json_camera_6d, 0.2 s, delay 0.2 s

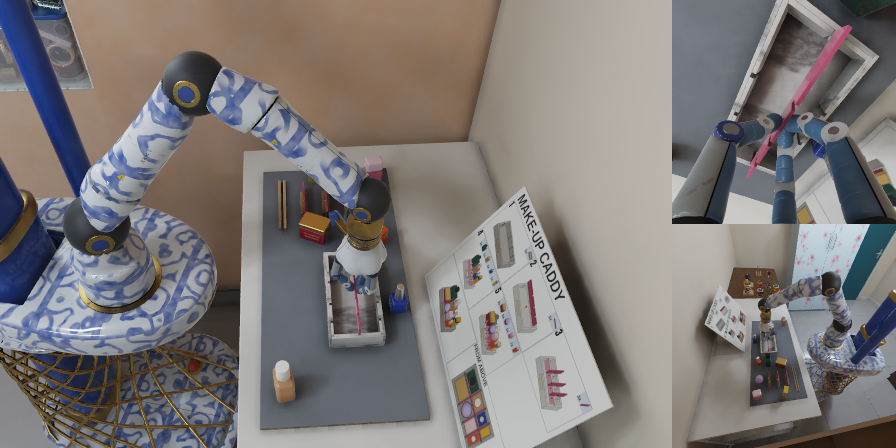R 41 120 1195, -5 63 77, 100 -1 8, 1, tips 0 -10 146, 7 4 145, -5 4 146. Base. Camera 1049, 2 -65 -76
{"arm": {"position": [0.041, 0.120, 1.195], "rotation": [-0.059, -0.774, 0.630, 0.997, -0.015, 0.076], "gripper": 0.001, "thumb": [0.000, -0.010, 0.146], "index": [0.007, 0.004, 0.145], "middle": [-0.005, 0.004, 0.146]}, "base": [0.000, 0.000, 0.000]}

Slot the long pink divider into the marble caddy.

{"arm": {"position": [0.040, 0.120, 1.198], "rotation": [-0.069, -0.751, 0.657, 0.997, -0.023, 0.079], "gripper": 0.000, "thumb": [0.000, 0.002, 0.139], "index": [-0.006, -0.003, 0.136], "middle": [0.009, -0.005, 0.135]}, "base": [0.000, 0.000, 0.000]}
